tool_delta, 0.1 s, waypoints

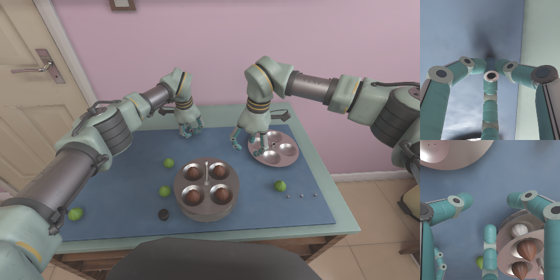R 124 482 435, -1 100 -3, -43 -3 -90, 46, tips 0 -31 146, 27 15 146, -26 15 146. L -74 561 586, 9 99 13, -45 -8 89, 13, tips 0 16 146, 13 -6 146, -12 -6 146. Base. Camera 598, 0 72 69, 100 0 0

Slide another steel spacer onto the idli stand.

R553409522503501468499t500500500i500500500m500500500 L499496484500500501487t500496498i492504496m508504496 B500500500
